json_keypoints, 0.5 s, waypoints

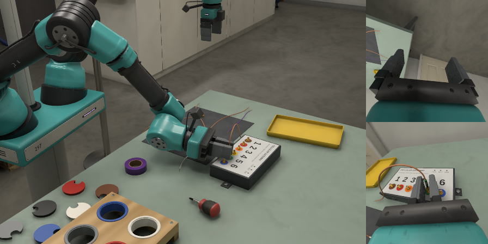R 813 -116 62, 99 12 -12, 12 -99 0, 13. L 534 441 201, 0 0 -100, 0 100 0, 94. Camera 1147 -1067 684, -39 79 -47, 90 43 -2
{"right": {"points": [694.4, -130.3, 76.2, 810.6, -99.2, 62.1, 814.7, -132.1, 62.1]}, "left": {"points": [534.2, 440.7, 321.3, 534.3, 497.6, 201.2, 534.3, 383.6, 201.3]}}

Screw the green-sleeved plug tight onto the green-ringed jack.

{"right": {"points": [696.2, -143.3, 75.5, 809.8, -105.7, 61.5, 814.5, -125.3, 61.4]}, "left": {"points": [534.1, 440.8, 321.3, 534.2, 497.7, 201.3, 534.2, 383.7, 201.4]}}
